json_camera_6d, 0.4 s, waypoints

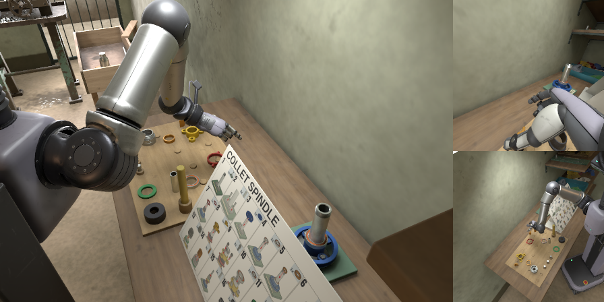R 6 -58 984, 44 28 85, 75 41 -52, 49, tips 13 -3 104, 13 81 105, 6 37 62, -9 34 56. Base. Camera 730, -1 -78 -62
{"arm": {"position": [0.006, -0.058, 0.984], "rotation": [0.491, -0.871, 0.028, 0.749, 0.406, -0.523], "gripper": 0.049, "thumb": [0.013, -0.003, 0.104], "index": [0.013, 0.081, 0.105], "middle": [0.006, 0.037, 0.062], "ring": [-0.009, 0.034, 0.056]}, "base": [0.000, 0.000, 0.000]}

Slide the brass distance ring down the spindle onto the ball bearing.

{"arm": {"position": [-0.088, -0.088, 1.056], "rotation": [0.137, -0.974, 0.180, 0.982, 0.109, -0.154], "gripper": 0.049, "thumb": [0.013, -0.003, 0.104], "index": [0.013, 0.081, 0.105], "middle": [0.006, 0.037, 0.062], "ring": [-0.009, 0.034, 0.056]}, "base": [0.000, 0.000, 0.000]}
